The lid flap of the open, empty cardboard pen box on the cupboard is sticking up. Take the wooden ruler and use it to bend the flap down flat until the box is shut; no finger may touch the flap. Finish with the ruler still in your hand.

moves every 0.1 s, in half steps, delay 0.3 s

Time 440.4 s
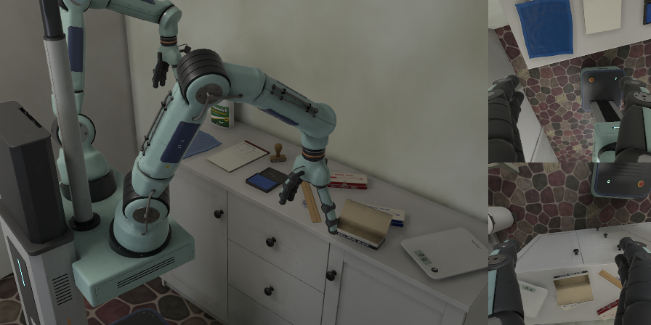C530 R547729571500600500438500578152t500408677i515590678m485590678e479615533 L435711737500600500562500421152t500592677i515409678m485409678e370613684

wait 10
R500502506500504500500t500504500i500497500m500497500
R502506516500510500500t500507500i500493500m500493500
R506510530500520500500t500510500i500490500m500490500
R508514544500528500500t500510500i500490500m500490500
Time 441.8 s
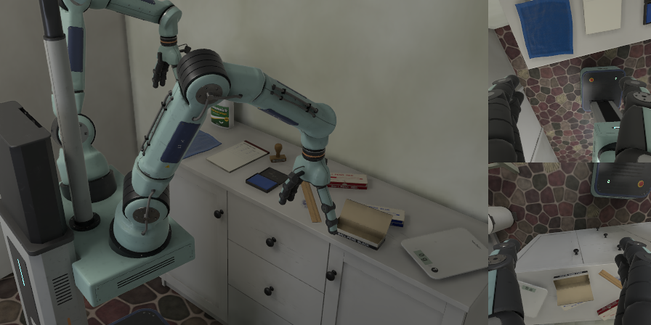C530 R547729571500600500438500579152t500408677i515590678m485590678e480616533 L435711737500600500562500421152t500592677i515409678m485409678e370613684

R508518554500532500500t500509499i500490499m500490499
R508520558500536500500t500507499i500490499m500490499
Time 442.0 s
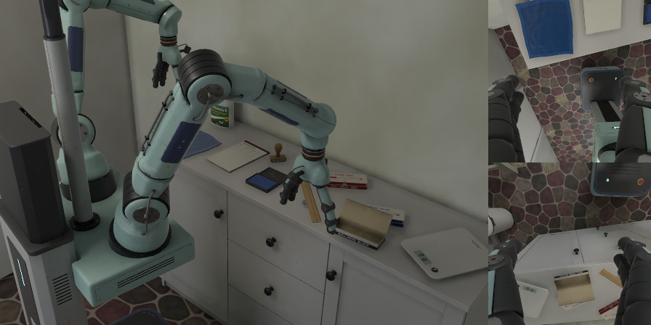C530 R547730573500600500442500582148t500414677i515584679m485584679e482616534 L435711737500600500562500421152t500592677i515409678m485409678e370613684

R508520558500538500500t500506500i500490500m500490500
R510520558500538498500t500506500i500490500m500490500
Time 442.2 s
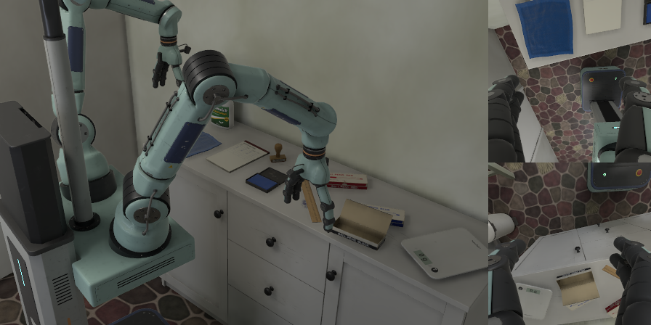C530 R548731577500600500449500586137t500419677i515579679m485579679e483617535 L435711737500600500562500421152t500592677i515409678m485409678e370613684

R508520560502538498500t500507500i500489500m500489500
R508520560502538500500t500508500i500489500m500489500
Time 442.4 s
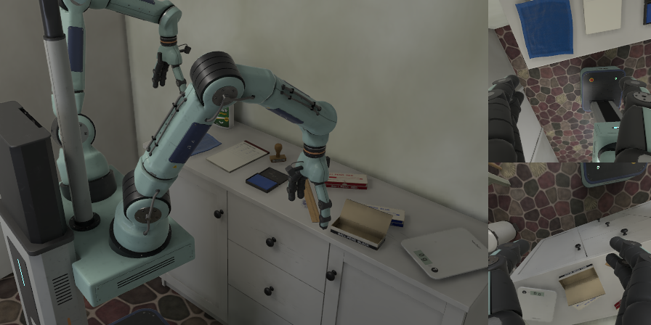C530 R549733583500600500461500592125t500425676i515572678m485572678e488619537 L435711737500600500562500421152t500592677i515409678m485409678e370613684

R508520558500538500500t500508500i500489500m500489500
R510520558500538500500t500508500i500489500m500489500
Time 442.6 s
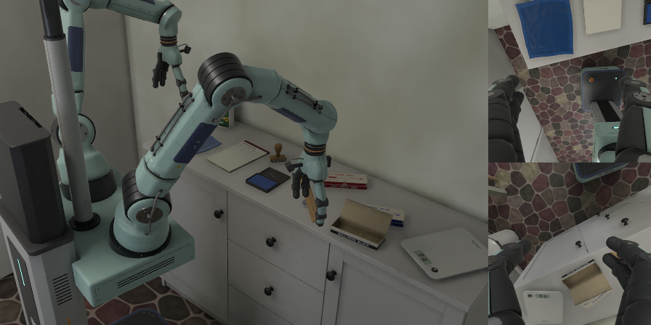C530 R550735589500600499475501597116t500428677i515566678m485566678e492620541 L435711737500600500562500421152t500592677i515409678m485409678e370613684

R510520558500536500500t500508500i500488497m500488497
R508520558502536498500t500509500i500488492m500488492
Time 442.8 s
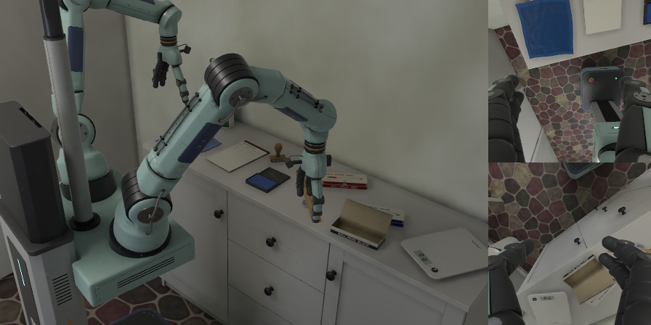C530 R551737596500600500489500599104t500433677i515559678m485559678e495622544 L435711737500600500562500421152t500592677i515409678m485409678e370613684

R508520558502538498500t500509500i500489488m500489488
R508518558500538500500t500509500i500490486m500490486
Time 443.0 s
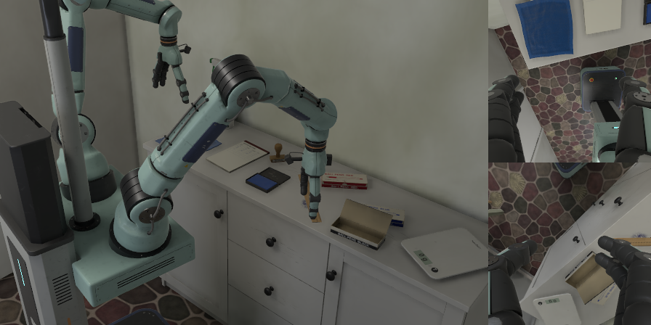C530 R552740602500600499503501600092t500438677i515553678m485553678e499624548 L435711737500600500562500421152t500592677i515409678m485409678e370613684

R508520560500538500500t500509495i500491490m500491490
R508520560500538500500t500510490i500496495m500496495
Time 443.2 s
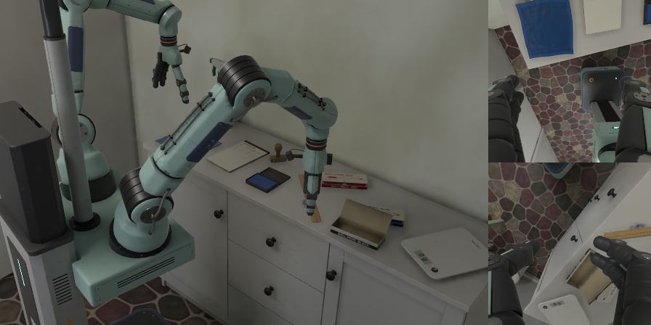C530 R553742609500600500517500599079t500443677i515544675m485544675e502626553 L435711737500600500562500421152t500592677i515409678m485409678e370613684

R510520558502538498500t500511485i500497498m500497498
R510520558502536498500t500510486i500497499m500497499
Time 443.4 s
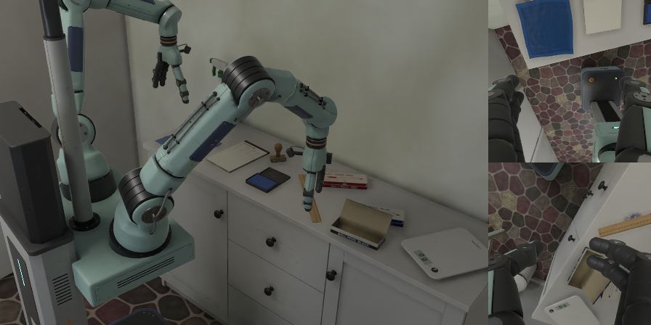C530 R554744616500600499534501594063t500450676i515535663m485535663e505630560 L435711737500600500562500421152t500592677i515409678m485409678e370613684

R508520558500536500500t500510492
R508520558500538500500t500503502
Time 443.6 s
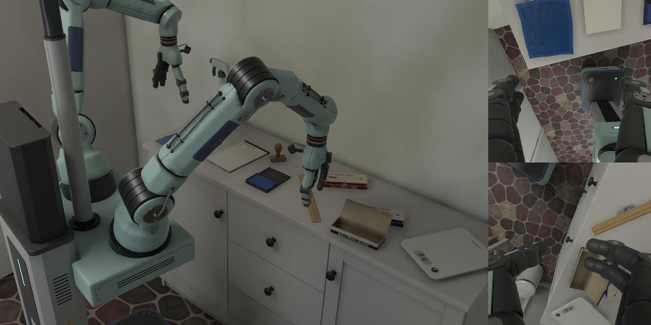C530 R555746621499600499544501590054t500456672i515532661m485532661e507631563 L435711737500600500562500421152t500592677i515409678m485409678e370613684

R510520560502538498500t500501504i500495498m500495498
R510520558502538498500t500496500i500499500m500499500
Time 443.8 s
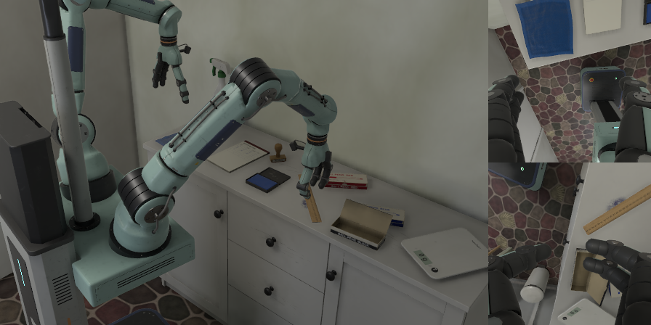C530 R557748627500600500556500583045t500463662i515531660m485531660e508633568 L435711737500600500562500421152t500592677i515409678m485409678e370613684

R508522556500538498500t500501497
R508528552500538500500t500502497
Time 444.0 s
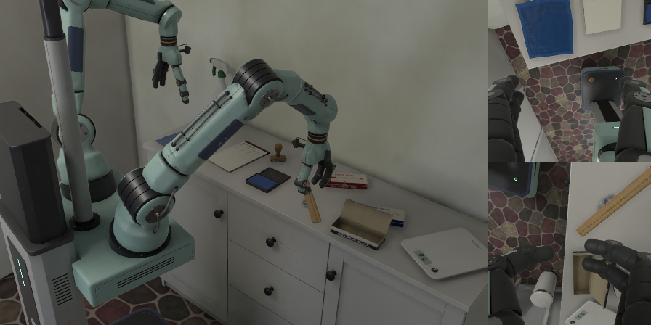C530 R557751634499600499567501574040t500467660i515530660m485530660e510636574 L435711737500600500562500421152t500592677i515409678m485409678e370613684

R506532546500536500500
R506536540502536498500t500503499i500499500m500499500
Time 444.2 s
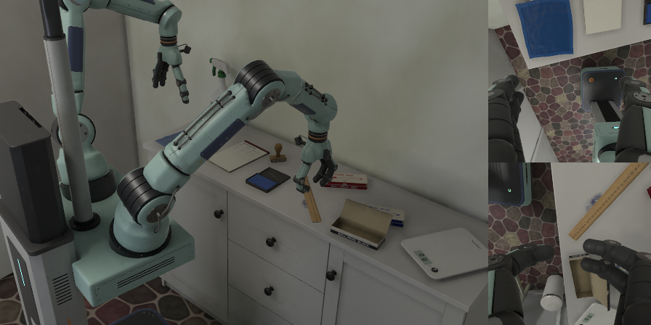C530 R559753640500600500577500563039t500466662i515528659m485528659e511639580 L435711737500600500562500421152t500592677i515409678m485409678e370613684

R506540538502538498500i500501500m500501500
R504542534500538500500
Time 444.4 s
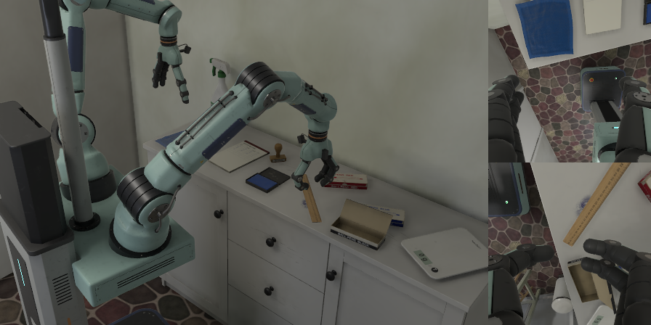C530 R560756646500600500586501552039t500467659i515529660m485529660e512643585 L435711737500600500562500421152t500592677i515409678m485409678e370613684

R504542530500534500500i500501500m500501500
R504536526502530498500
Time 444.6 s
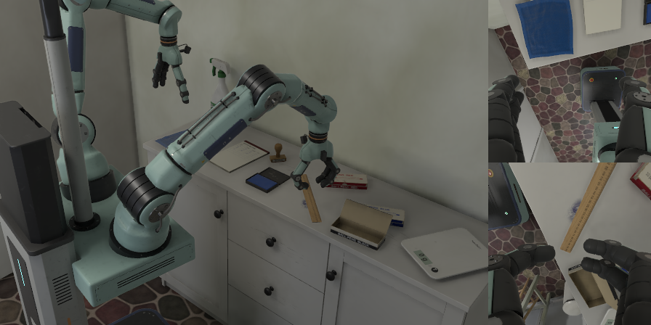C530 R560760650500600500592500539038t500468659i515529660m485529660e512646590 L435711737500600500562500421152t500592677i515409678m485409678e370613684

R504526518502522498500
R502516512500514500500
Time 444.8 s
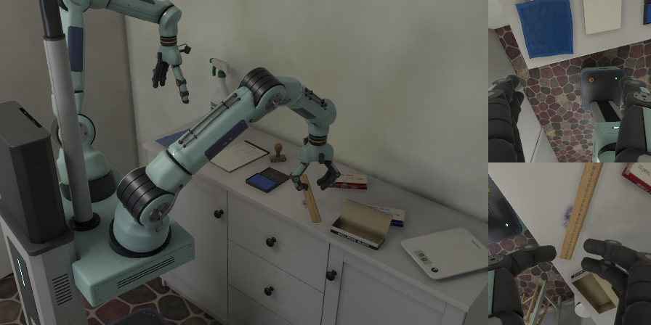C530 R561764654500600499597501526037t500469659i515529660m485529660e513650595 L435711737500600500562500421152t500592677i515409678m485409678e370613684

R500508506500506500500
hold
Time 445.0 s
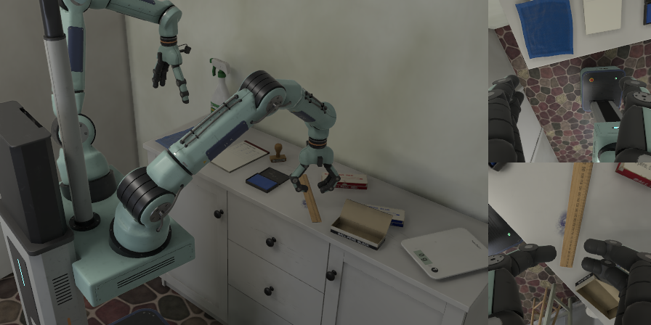C530 R562768657500600500599500514037t500470659i515529660m485529660e514653598 L435711737500600500562500421152t500592677i515409678m485409678e370613684

R500498498
hold
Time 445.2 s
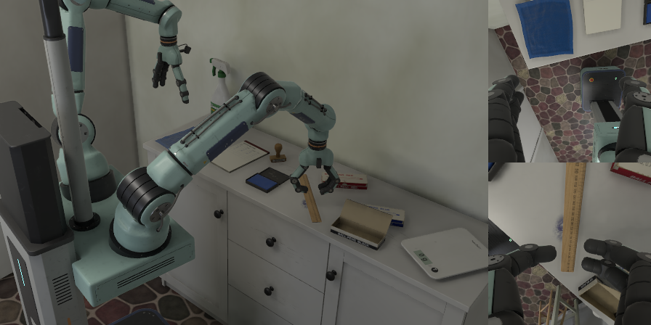C530 R562770658500600500600500508037t500470659i515529660m485529660e514655600 L435711737500600500562500421152t500592677i515409678m485409678e370613684

R500502500
R500512502
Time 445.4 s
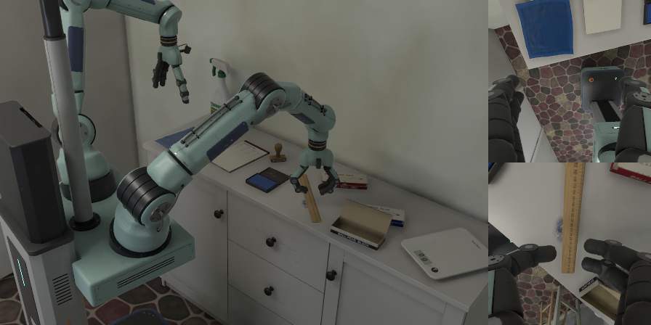C530 R562771659500600500600500508037t500470659i515529660m485529660e514655600 L435711737500600500562500421152t500592677i515409678m485409678e370613684

R500526506
R502546506e514530508
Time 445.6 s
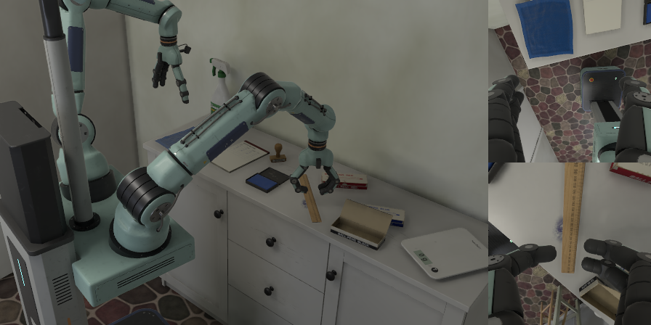C530 R562770659500600500600500508037t500470659i515529660m485529660e514655600 L435711737500600500562500421152t500592677i515409678m485409678e370613684

R502558506
R500552504
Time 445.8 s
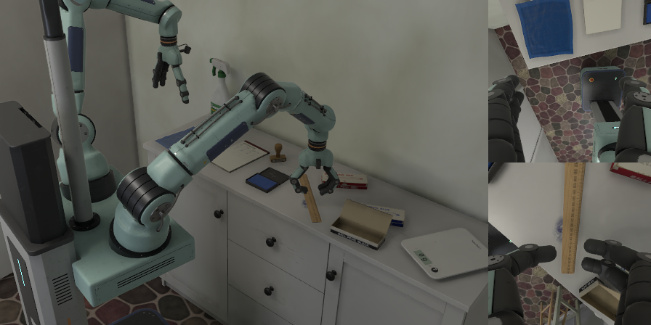C530 R562771659500600500600500508037t500470659i515529660m485529660e514656600 L435711737500600500562500421152t500592677i515409678m485409678e370613684

R500538500
R500524498
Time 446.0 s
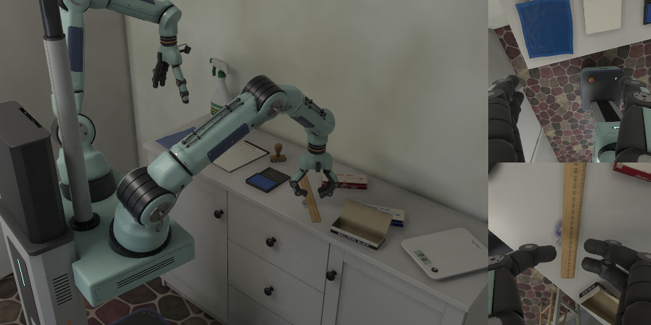C530 R562776659500600500600500508037t500470659i515529660m485529660e515659601 L435711737500600500562500421152t500592677i515409678m485409678e370613684

R500514500
R500508500
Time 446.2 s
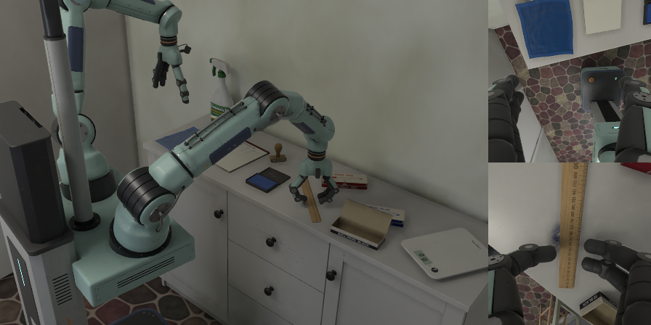C530 R562782660500600500600500508037t500470659i515529660m485529660e517662603 L436711737500600500562500421152t500592677i515409678m485409678e370613684

hold
hold
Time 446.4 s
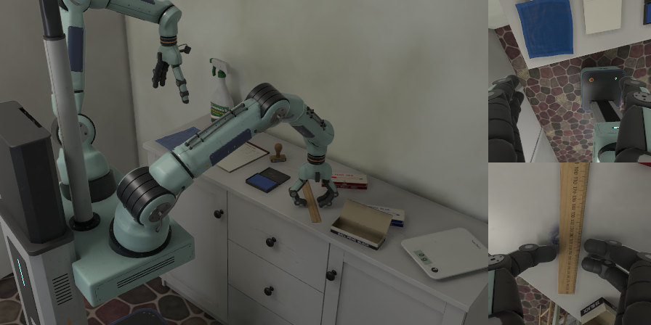C530 R562785660500600500600500508037t500470659i515529660m485529660e517664603 L435711737500600500562500421152t500592677i515409678m485409678e370613684

Ri500500501m500500501
hold
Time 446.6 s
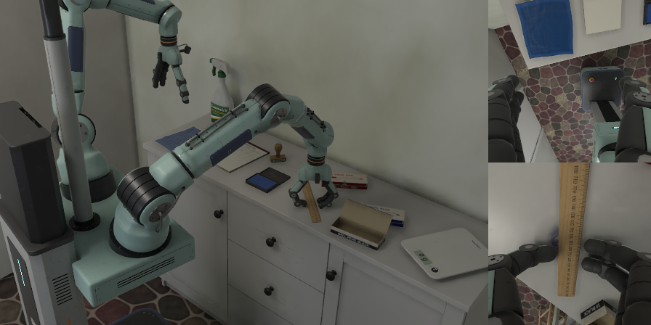C530 R562786660500600500600500508037t500470658i515529660m485529660e517665603 L435711737500600500562500421152t500592677i515409678m485409678e370613684

R498504500
R498506500
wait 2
R498504500t500503500i500497500m500497500
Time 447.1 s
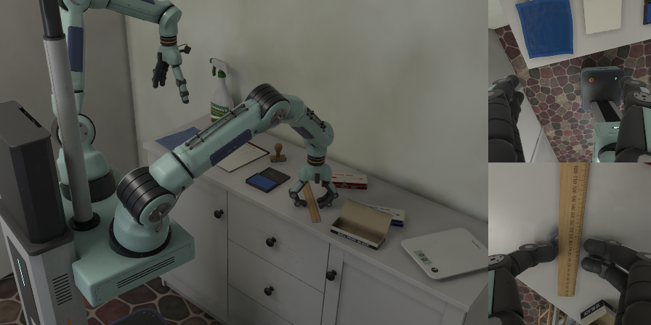C530 R562786660500600500600500508037t500470658i515529660m485529660e517664603 L435711737500600500562500421152t500592677i515409678m485409678e370613684

R498500500t500505500i500495500m500495500
hold
R500500500t500503500i500495500m500495500
Rt500502500i500495500m500495500
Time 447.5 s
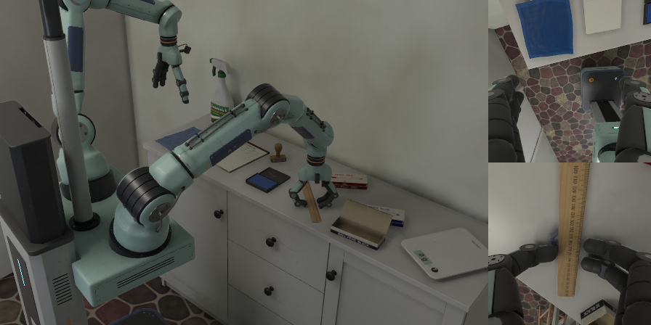C530 R562786660500600500600500508034t500471658i515528660m485528660e517664603 L435711737500600500562500421152t500592677i515409678m485409678e370613684

Rt500502500i500495500m500495500
Rt500500499i500499499m500499499
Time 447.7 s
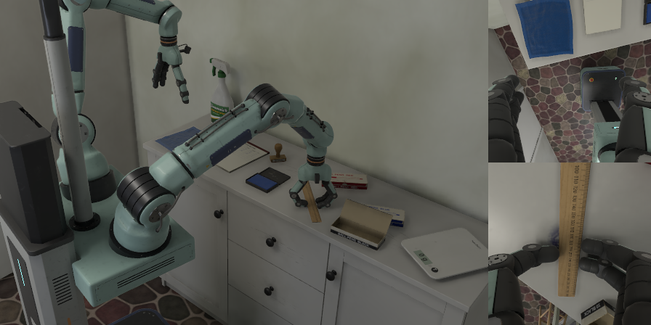C530 R562786660500600500600500508027t500474658i515524660m485524660e517664603 L435711737500600500562500421152t500592677i515409678m485409678e370613684

Rt500502498i500498499m500498499 Lt500504498i500496498m500496498
Rt500505498i500497499m500496499 Lt500514491i500486492m500486492
Ri500496499m500496499 Lt500522485i500478487m500478487
Rt500506498 Lt500523483i500479486m500479486
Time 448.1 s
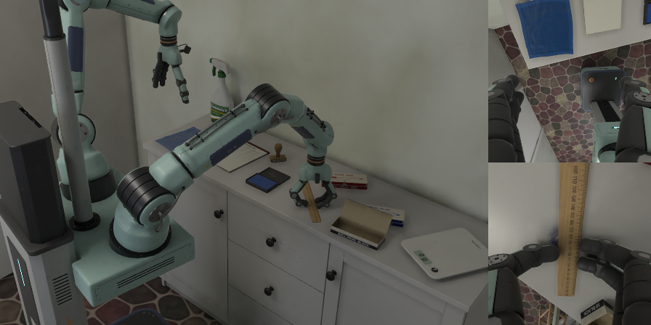C530 R562786660500600500600500508025t500474659i515522660m485522660e517664603 L435711737500600500562500421152t500592677i515409678m485409678e370613684

Rt500507497i500495498m500495498 Lt500516488i500484489m500484489
Rm500494498 Lt500507493
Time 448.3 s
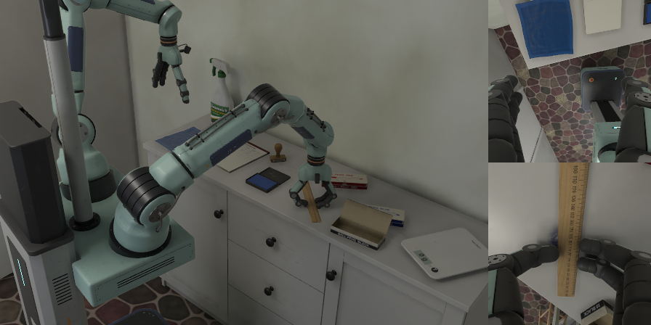C530 R562786660500600500600500508025t500474659i515522660m485522660e517664603 L435711737500600500562500421152t500597674i515405676m485405676e370613684

Rt500508497i500494498 Lt500501498
hold
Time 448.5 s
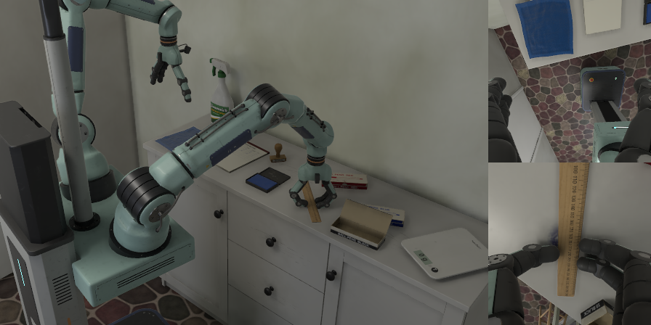C530 R562786660500600500600500508025t500474659i515522660m485522660e517664603 L435711737500600500562500421152t500613663i515390667m485390667e370613684

R500500500 L502500498
R500494500t500509496i500493497m500493497 L510504492500498500500
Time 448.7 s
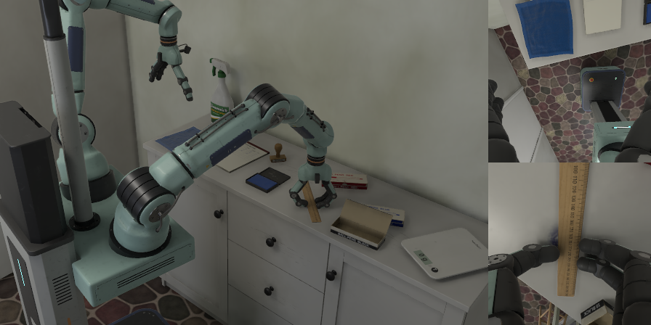C530 R562786660500600500600500508025t500474659i515522660m485522660e517664603 L435711737500600500562500421152t500620657i515383661m485383661e370613684

R500488500 L520508480500496500500
R500478500t500510494i500491496m500491496 L536516462500490498500
